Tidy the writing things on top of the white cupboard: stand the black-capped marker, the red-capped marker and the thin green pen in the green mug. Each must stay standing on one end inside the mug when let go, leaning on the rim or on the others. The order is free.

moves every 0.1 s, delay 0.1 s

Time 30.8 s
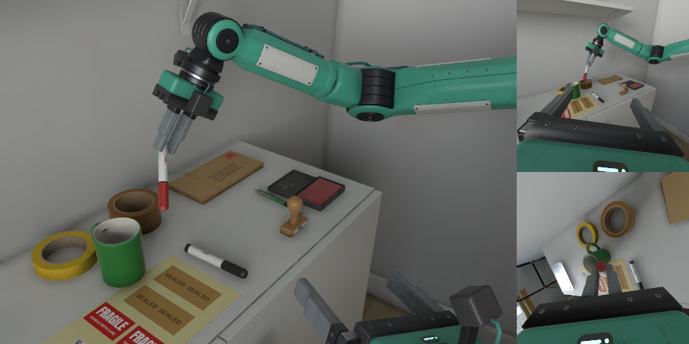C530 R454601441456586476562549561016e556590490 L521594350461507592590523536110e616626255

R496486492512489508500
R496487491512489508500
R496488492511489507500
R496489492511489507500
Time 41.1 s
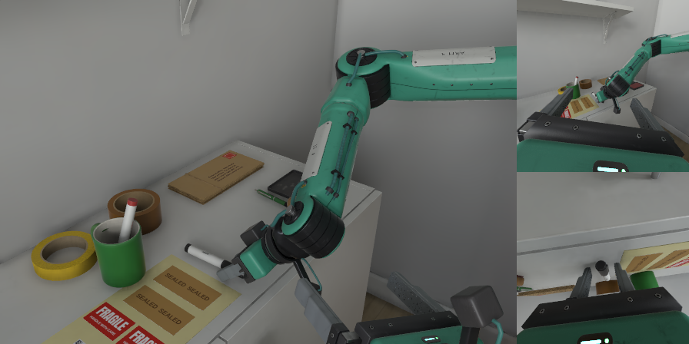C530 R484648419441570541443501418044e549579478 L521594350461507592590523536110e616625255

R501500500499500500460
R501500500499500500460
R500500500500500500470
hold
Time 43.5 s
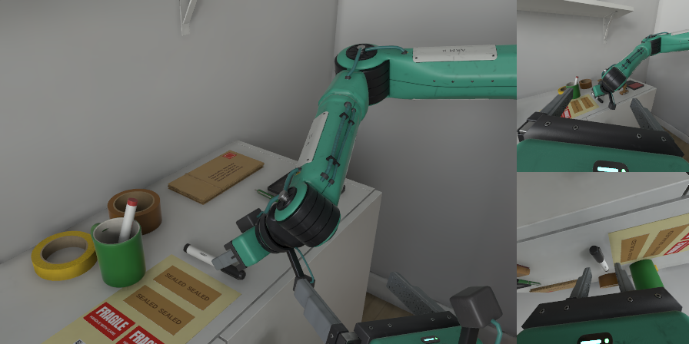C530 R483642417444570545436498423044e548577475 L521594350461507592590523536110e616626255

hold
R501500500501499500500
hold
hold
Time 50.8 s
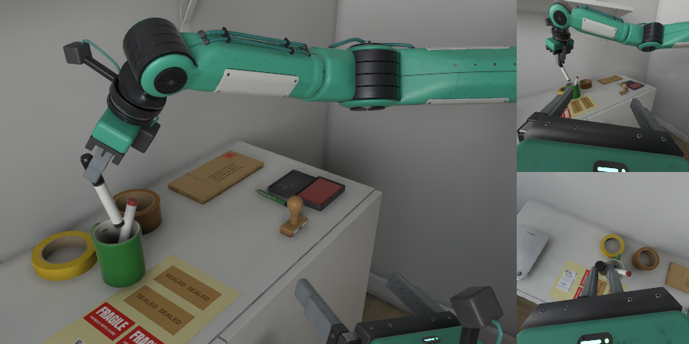C530 R436592406447583519511485598019e543567442 L521594350461507592590523536110e616625255

R491523514
R500529510500499501500
R505532507
R506532504
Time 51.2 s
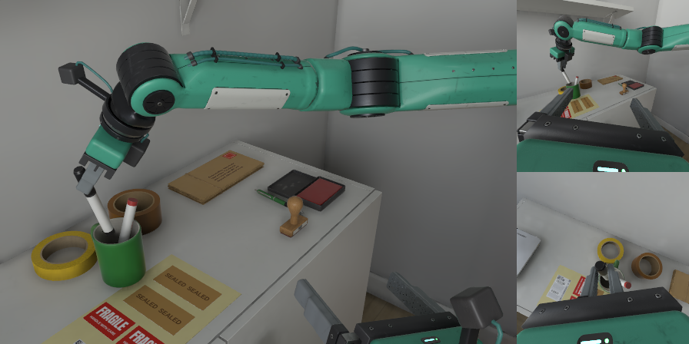C530 R432604411445582518510484598019e543574446 L521594350461507592590523536110e616625255

R506533503
R507532502
R506528502e502512504
R505523502e502509502
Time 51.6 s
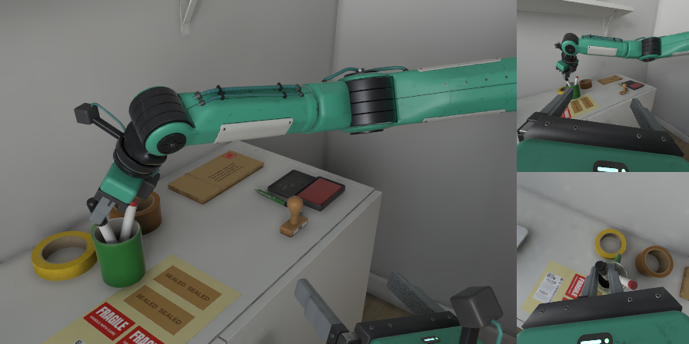C530 R434618411445582518510484598019e544582450 L521594350461507592590523536110e616626255

R504514502
R503507501
R502504501
R502504501
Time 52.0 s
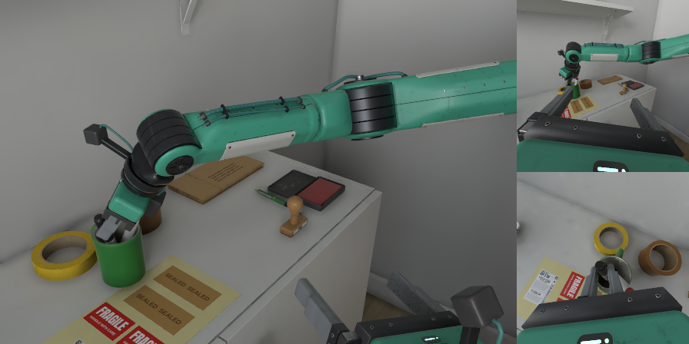C530 R435623412445581518510484598019e545584451 L522594350461507592590523536110e616625255

hold
hold
R501499501500500500500
hold
hold
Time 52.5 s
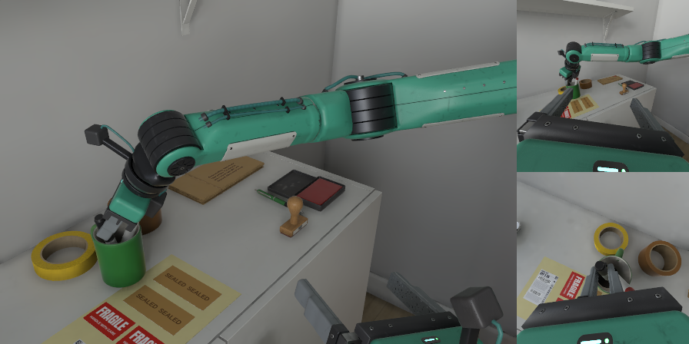C530 R435623412445581519510484598019e545584451 L521594350461507592590523536110e616626255

hold
R501500501500500500513
hold
hold
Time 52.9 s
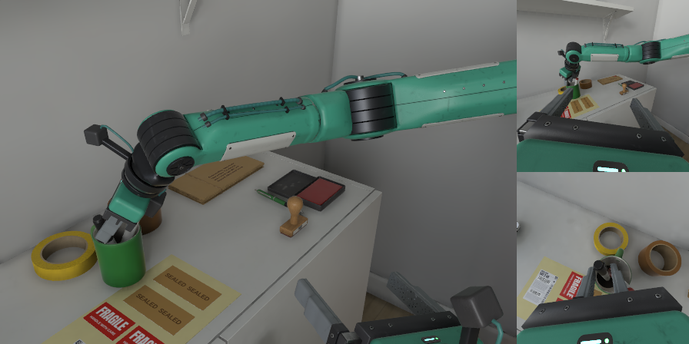C530 R435623412445581519510484598032e545584451 L521594350461507592590523536110e616625255

hold
R502498500
R505494500
R508490499500500499507
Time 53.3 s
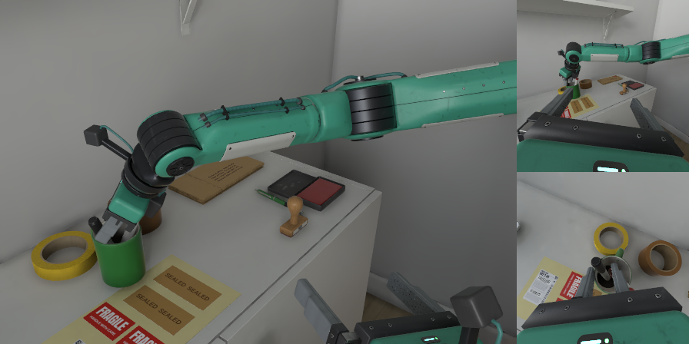C530 R436622412445581519510484598032e545584452 L521594350461507592590523536110e616625255

R512481498
R515473497500500500505
R514473497
R511478497
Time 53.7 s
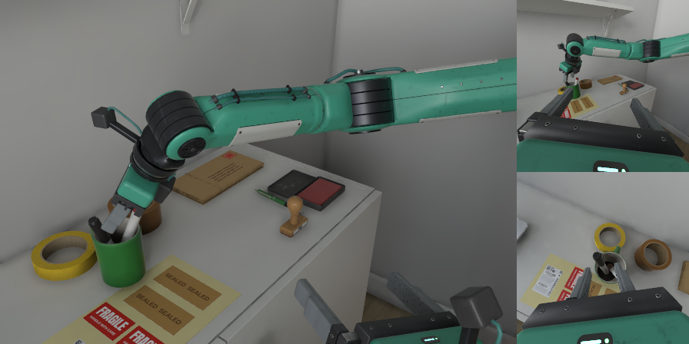C530 R441613410445581519509484598044e545582456 L521594350461507592590523536110e616625255

R507487499
hold
hold
hold
hold
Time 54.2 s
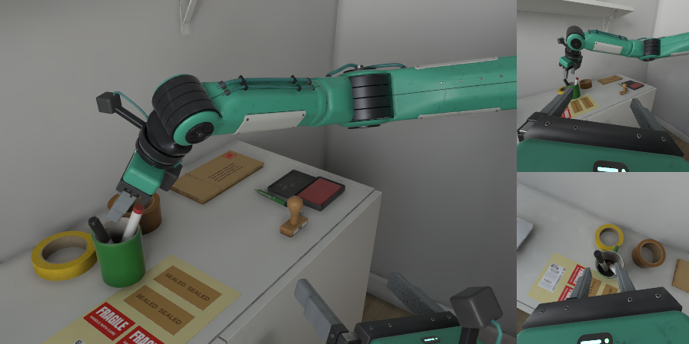C530 R442610410445582519509484598044e545581456 L521594350461507592590523536110e616625255

R507499505502497499500
R514500510505493497497
R520500515508489496500
R524500517510487495500e506501527
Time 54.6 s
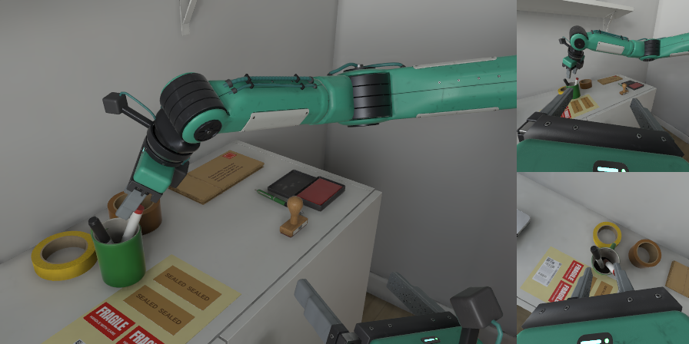C530 R447610413446582519499477597041e546582463 L521594350461507592590523536110e616625255

R525499518511486495500e505498526
R525498518511486495497e506497526
R525498517511486495500
R524497517511486494500
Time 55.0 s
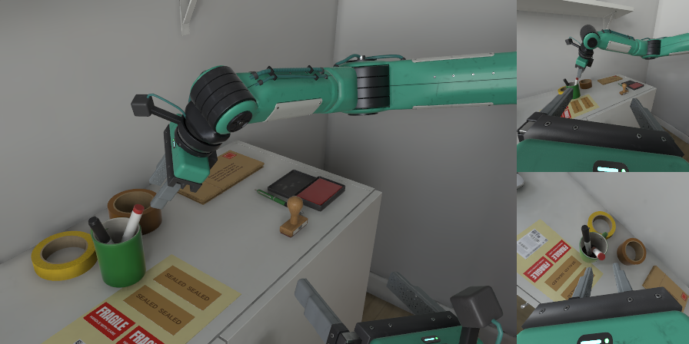C530 R458610420448583521476462589038e549582476 L521594350461507592590523536110e617625255

R524497517512486494500
R524497516512486495496
R523497516511486495500
R523497516511486494500
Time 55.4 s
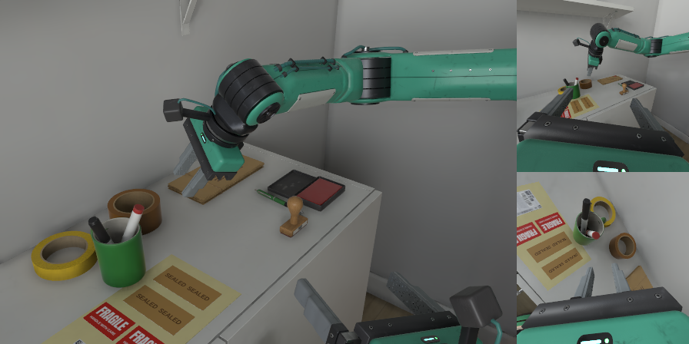C530 R468609427449583524455450574034e552580486 L521594350461507592590523536110e616625255

R523497515511486495500
R522497515511487495496
R522497515511487495500
R522498515511486495500
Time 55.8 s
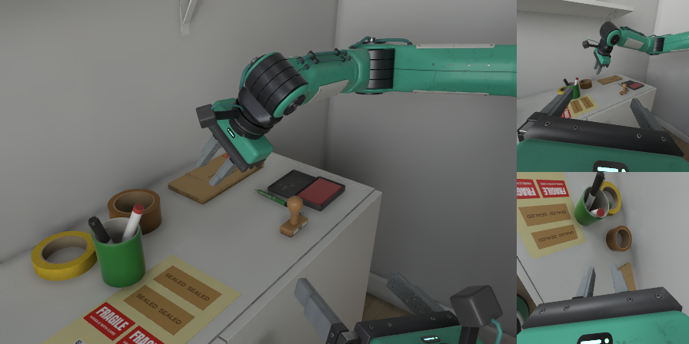C530 R477608434450582528437444554030e556578495 L521594350461507592590523536110e616625255

R521498515511486495500
R521498514511486495497e508492514
R521498514511486494500e509491515
R521498514511486494500e509493514
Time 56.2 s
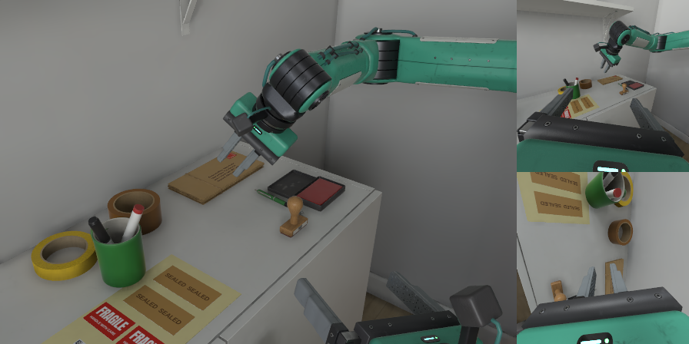C530 R486607440450581530423443529027e561574503 L521594350461507592590523536110e617625255

R520500514511486495500e509494513
R519500513511487495500
R519500513511486495500
R519501513511486495497
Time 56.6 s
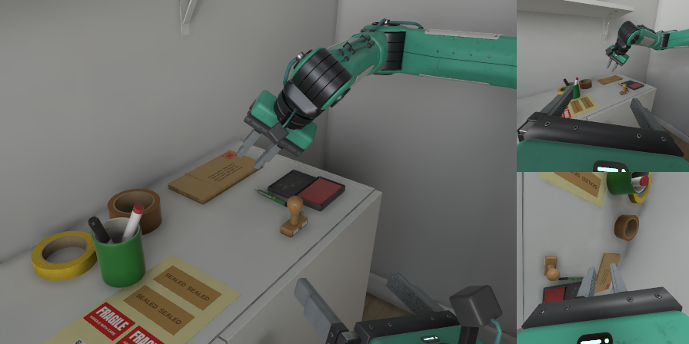C530 R494607446450580533416446501027e566572510 L521594350461507592590523536110e616625255

R519502513511486495500
R518503512511486495500
R518504512511487495500
R517505512511487495500
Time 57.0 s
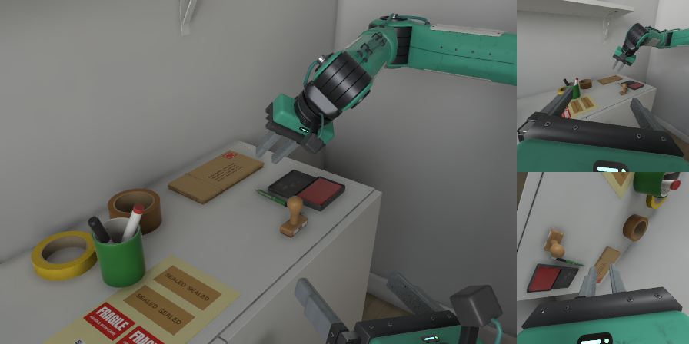C530 R502609452449578536414455475024e571570516 L521594350461507592590523536110e616625255

R516506512511486495500
R516507512511486495500
R516510511511486495500
R515511511511486495500
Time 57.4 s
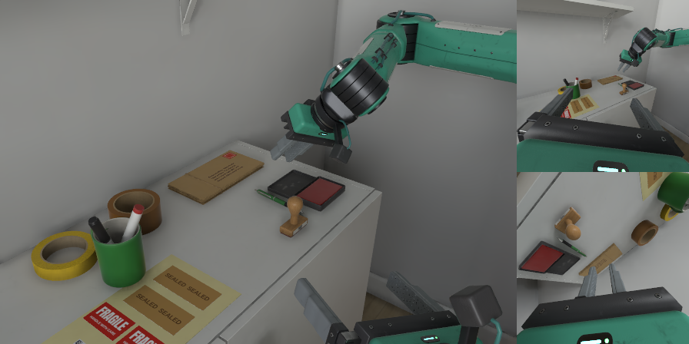C530 R509612457447576537420468450024e577570521 L521594350461507592590523536110e616625255

R514513511511486495500
R512515510511486496500
R512519510511486495500
R511521510511486495500
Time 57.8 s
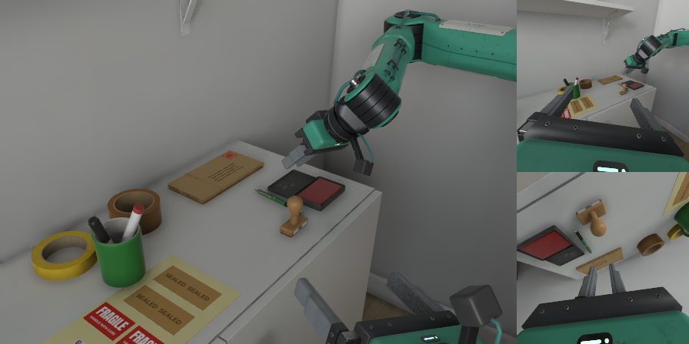C530 R514620462444574538431484429024e582571526 L521594350461507592590523536110e616626255

R508526509511486495500e507502505
R507531508510487495500
R504534506506492497500
R502536505502497499500
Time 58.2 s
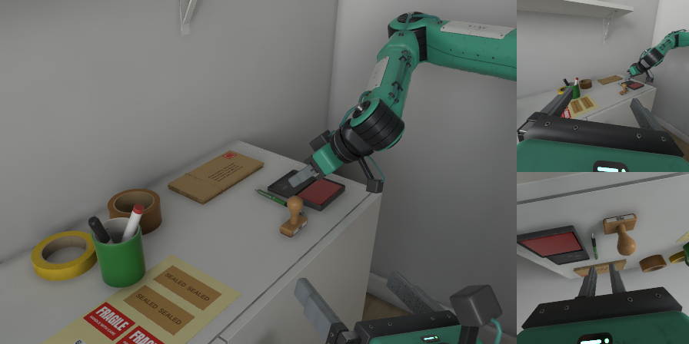C530 R517633466442572538444499417024e585573528 L521594350461507592590523536110e616626255

R500528503
R500518502
R500508500
hold
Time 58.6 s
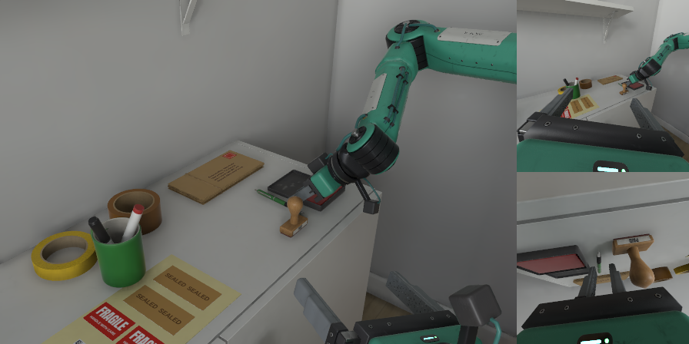C530 R516643467442572538445500417024e585577527 L521594350461507592590523536110e616626255

hold
R501498500
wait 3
R500499499
hold
R501499499
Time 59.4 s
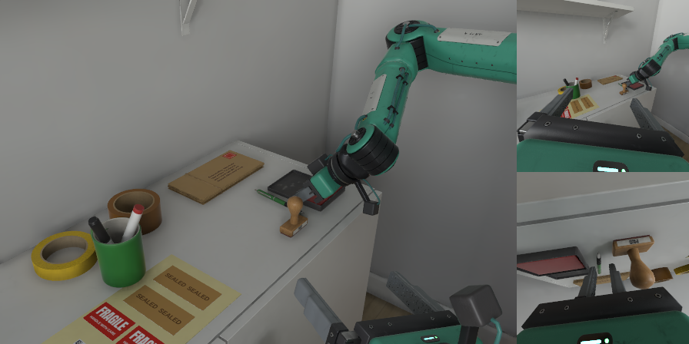C530 R516643467442572538445499417024e585577527 L521594350461507592590523536110e616626255

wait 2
R501500500
R500501501
R500502502
R500503502
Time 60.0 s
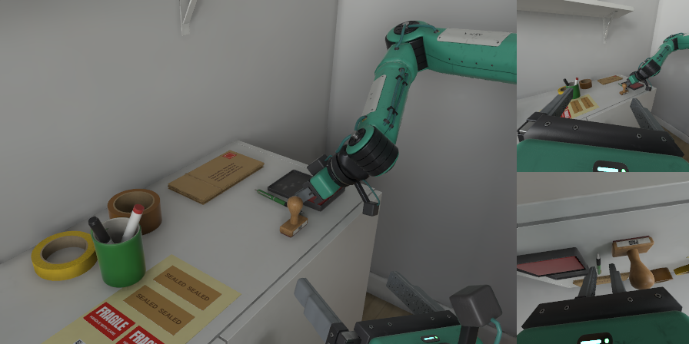C530 R516643467442572538445499417024e585577527 L521594350461507592590523536110e616626255

R500504502
R500503502501499500500
R501503502
R501504501
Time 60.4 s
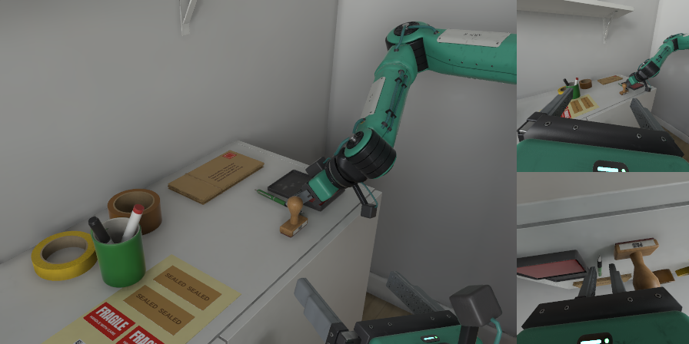C530 R516645468442572538445500416024e585577527 L521594350461507592590523536110e616626255

R501504501
R500504500
R500503500
R501503500
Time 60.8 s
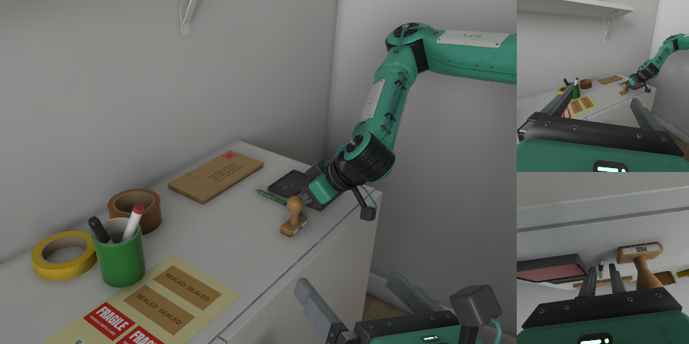C530 R515647468442572538445500416024e585578527 L521594350461507592590523536110e616626255

R501502500
R501502500
R501502500
R501499500
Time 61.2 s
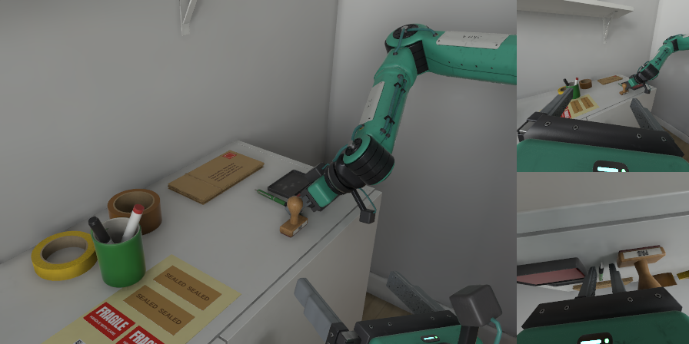C530 R515648468442572538445500416024e585579527 L521594350461507592590523536110e616625255

hold
hold
hold
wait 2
R501498500
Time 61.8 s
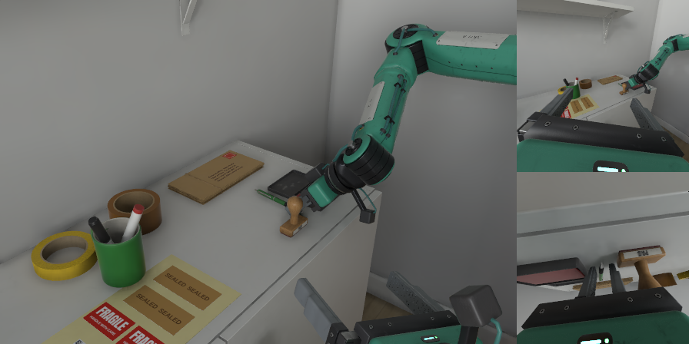C530 R515648468442572538445500416024e585578527 L521594350461507592590523536110e616626255

hold
hold
hold
R501499499500500501476
hold
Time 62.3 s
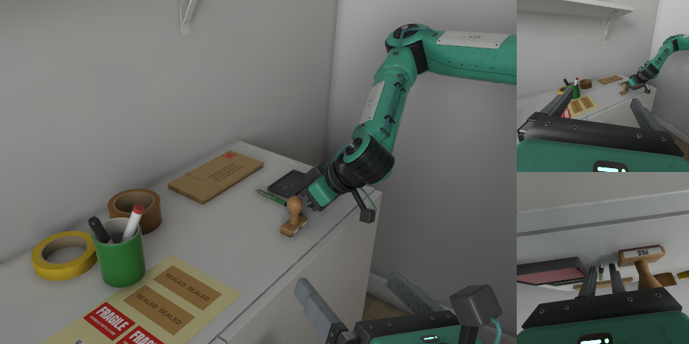C530 R515648468442572538445500416023e585578527 L521594350461507592590523536110e616626255

R501499500
hold
R501492500
R500480499
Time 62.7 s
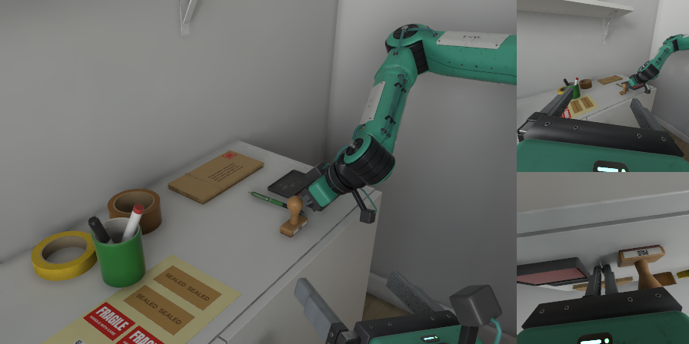C530 R515647468442572538445500416008e586578527 L521594350461507592590523536110e616626255

R498468498499502500500
R496459496495505500500
R493456494491508501500
R491459493488510501500
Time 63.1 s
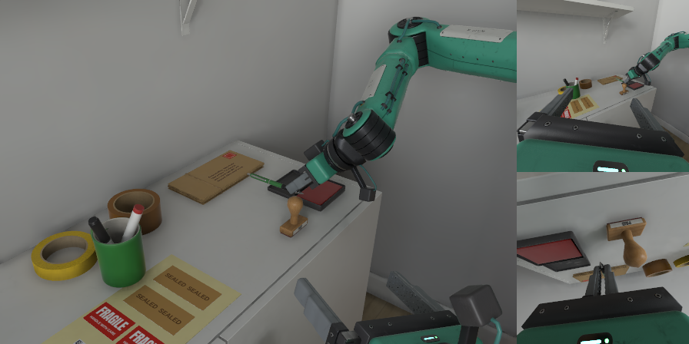C530 R513631467444574536440493421008e586573528 L521594350461507592590523536110e616626255

R489466492487512501500
R487469491486512501500
R486472489486512502500e489491492
R486475489486512502500
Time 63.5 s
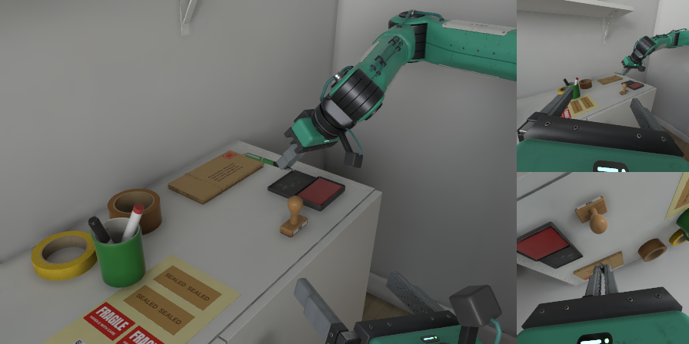C530 R508617463448580530427477436008e583570526 L521594350461507592590523536110e616625255

R484476489486512502500
R484478488486512501500
R483479487486512501500
R482482487486512502500
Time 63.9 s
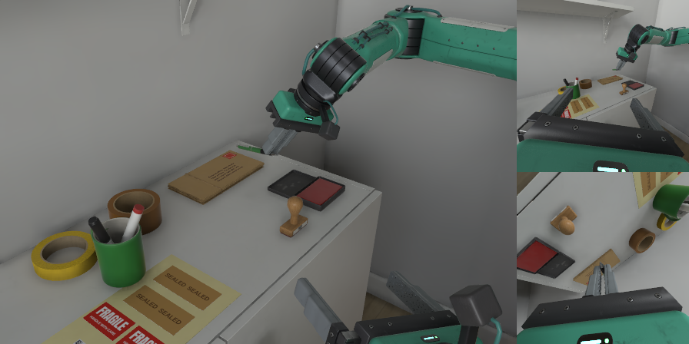C530 R500608458452585521417464457008e578568523 L521594350461507592590523536110e616625255

R482483487486512502500
R482484487486512501500
R481485487486512502500
R481487486487512502500
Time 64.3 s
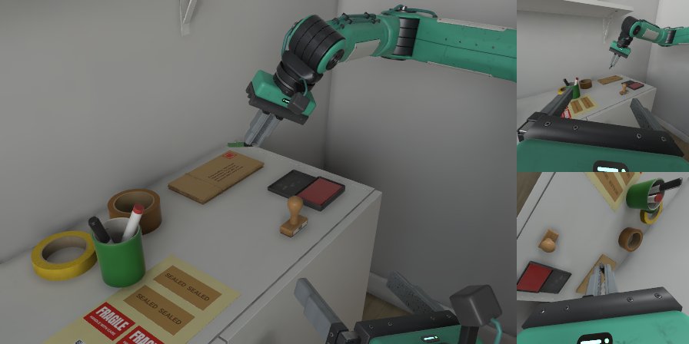C530 R491601452453587512412455482008e573568518 L521594350461507592590523536110e616625255

R480487486486512502500
R479487485486512502500
R479489486486511501500e487499486
R479489486486511502500e489499488
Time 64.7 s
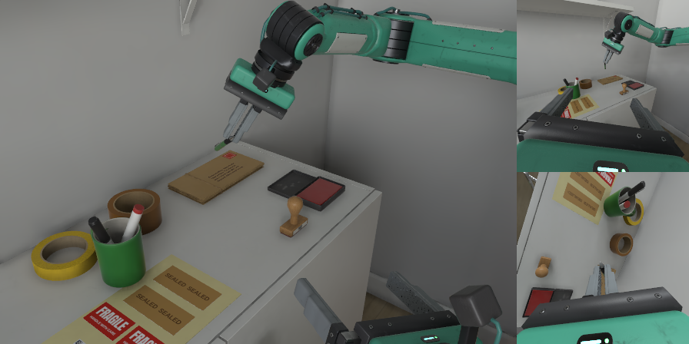C530 R482597446453588502412453509008e568568513 L521594350461507592590523536110e616625255

R479489486486512502500
R479491486486512502500
R478491485486512502500
R479492486486512502500
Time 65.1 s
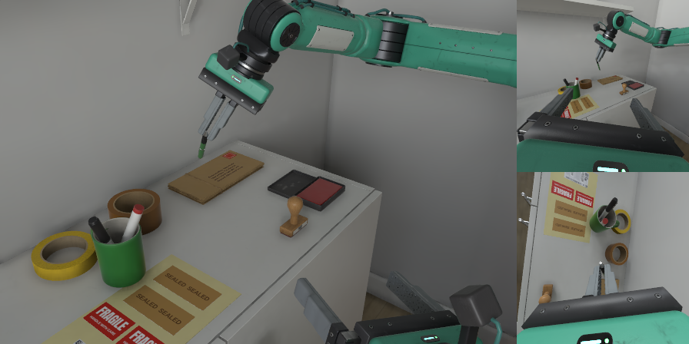C530 R472593439450586492418455534008e563569507 L521594350461507592590523536110e616626254

R478493485486512502500
R478493485486512502500
R478494486486512501500
R477494485485512502500
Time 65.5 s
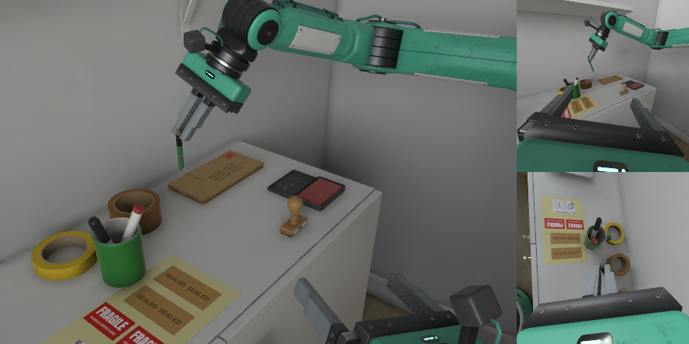C530 R461590433446583484427464558008e559571500 L521594350461507592590523536110e616626254

R478496485486512502500
R478496486486512502500e490502483
R479497487487511502500e491504483
R482498488488510502500e492506484
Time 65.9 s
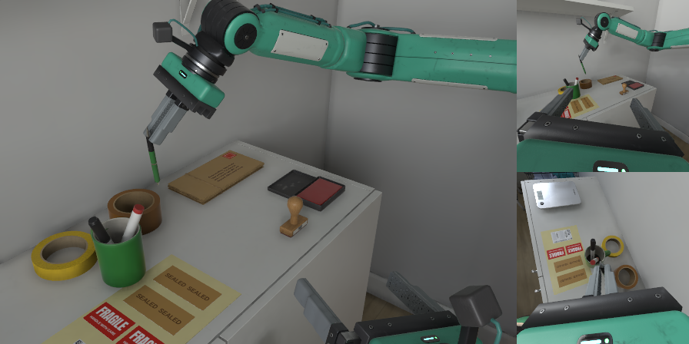C530 R451589427441577477440477577008e555573493 L521594350461507592590523536110e616625255

R486499491491508501500
R491498494493505501500
R495499497496503501500
hold
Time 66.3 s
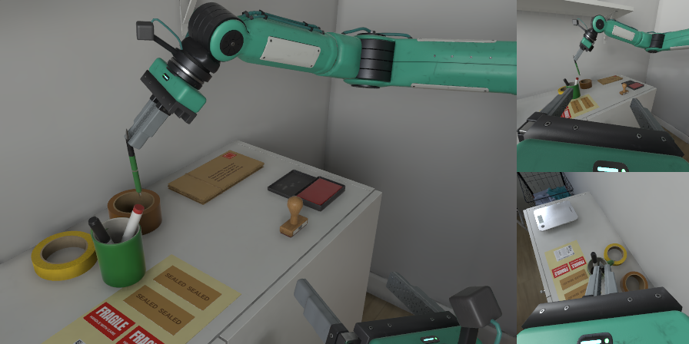C530 R446590424438574475448485584008e553574490 L521594350461507592590523536110e617625255

hold
hold
R495498499497503499500
R488498498494507499500
R484498498491509499500
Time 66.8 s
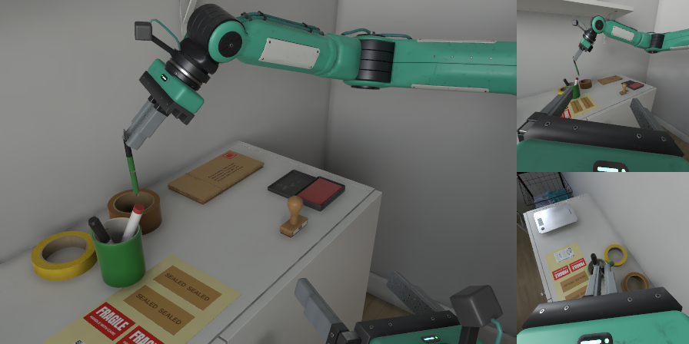C530 R444589423437574474451488586008e552574487 L521594350461507592590523536110e617625255

R483499501489511499500
R485501502488512498500
R487503503488513498500
R489506503488513499500
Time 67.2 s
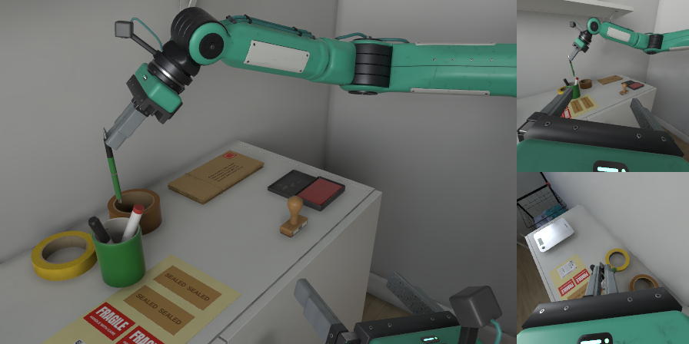C530 R436590423435571473466504594008e550576482 L521594350461507592590523536110e617625255

R491509504488512499500
R494515501489510499500
R496523499492508499500e500511496
R498529496496505499500
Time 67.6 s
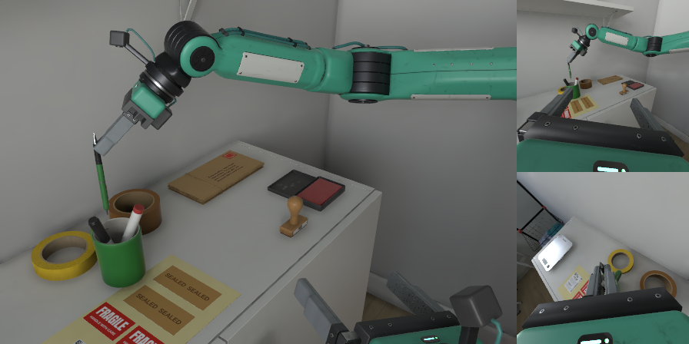C530 R432596424432568473483521596008e550581481 L521594350461507592590523536110e617625255

R500532494
R502534492
R502533493500500501500
R501528494
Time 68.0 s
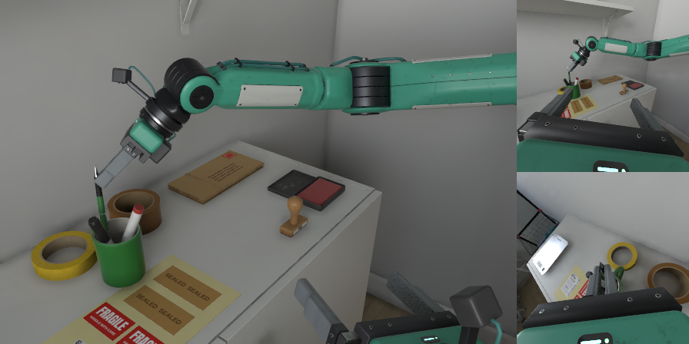C530 R432611421431568474486523596008e551588480 L521594350461507592590523536110e616625255

R501523496
R501515497
R502508498
R502502499
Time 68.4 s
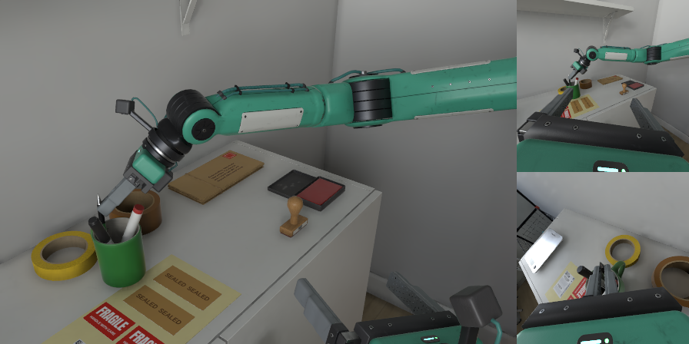C530 R432620420431567474486523596008e552592478 L521594350461507592590523536110e616625255

hold
hold
R501498500500500500516
hold
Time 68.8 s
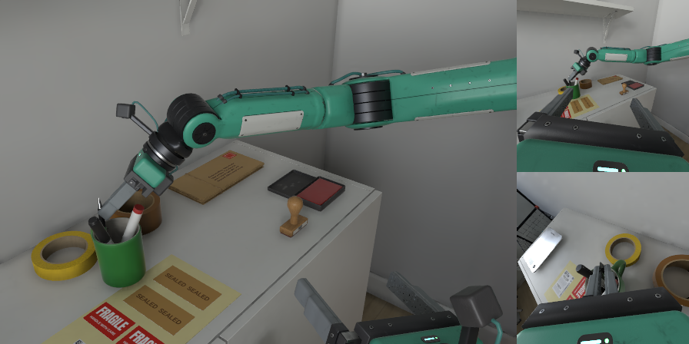C530 R432621419431568474486523596014e552592478 L521594350461507592590523536110e616625255

hold
R501499501
R502498501
R506492502
R512484504500500500540
